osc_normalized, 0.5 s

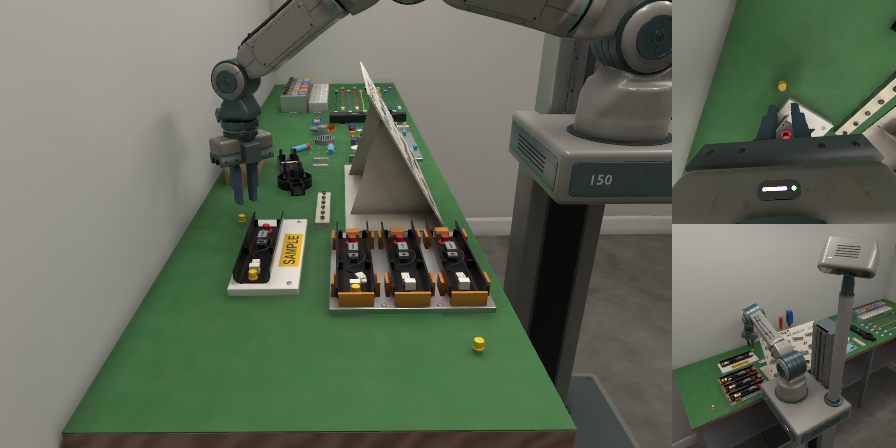R -3 -661 66, 0 0 -100, -62 78 0, 20. Base. Camera 995 -457 446, -91 -3 -40, -2 100 -1

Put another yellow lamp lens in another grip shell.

[-0.091, -0.052, -0.095, 0.006, -0.001, 0.053, 0.65, 0.000, 0.000, 0.000]
